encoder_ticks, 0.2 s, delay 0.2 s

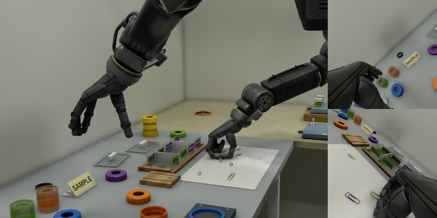R joints -10 40 -39 109 9 -35 38, 342 -142 -2, -1 19 -98, 95 30 4, 0, tips 15 29 90, 16 47 92, 6 36 62, -8 33 56, -18 32 50. L joints 60 78 -90 125 30 -51 70, 439 300 182, 0 0 -100, -100 0 0, 81, tips 13 10 103, 18 -89 104, 3 -90 105, -11 -90 102, -24 -88 86. Torso joints 857. Camera 16 1004 385, 39 -90 -20, -92 -39 -3
1930,2508,1606,3283,2151,1651,2483,0,15,29,90,16,47,92,6,36,62,-8,33,56,-18,32,50,2732,2936,1024,3467,2395,1469,2841,81,13,10,103,18,-89,104,3,-90,105,-11,-90,102,-24,-88,86,857

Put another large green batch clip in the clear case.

1927,2518,1611,3307,2155,1636,2486,0,15,33,89,16,43,89,6,36,57,-8,33,52,-17,32,47,2732,2937,1024,3468,2394,1469,2841,81,13,10,103,18,-89,104,3,-90,105,-11,-90,102,-24,-88,86,857
